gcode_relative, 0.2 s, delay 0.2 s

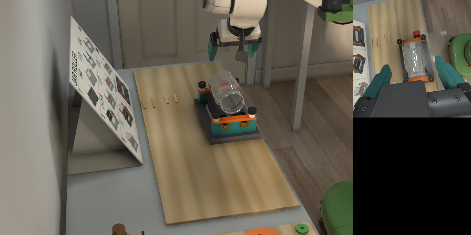R 658 115 241, 5 -57 -82, -100 -8 0, 94. Base. Camera 884 1283 796, -6 -84 -54, -100 8 -3

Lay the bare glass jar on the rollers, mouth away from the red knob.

M2
